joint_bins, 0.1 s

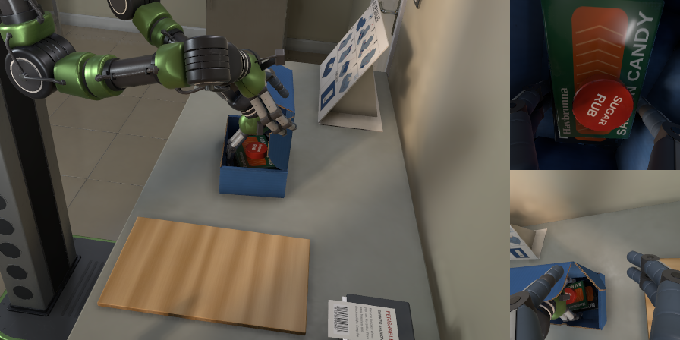R joints 12 6 103 64 -86 68, 621 -176 265, 64 28 -72, 15 -96 -24, 84, tips 0 -51 146, 12 49 147, -12 50 147. L joints -33 19 59 -37 -55 -115, 558 -21 22, 0 0 -100, 96 29 0, 105, tips 0 59 146, 12 -63 147, -12 -63 147. Torso joints 817. Base. Camera 642 -1070 757, -6 81 -59, 99 13 7

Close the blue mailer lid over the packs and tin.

128 128 128 128 128 128 170 128 128 128 128 128 128 128 128 128 128 128 129 130 129 124 183 128 128 128 128 128 128 128 128 128 128 128 128 128
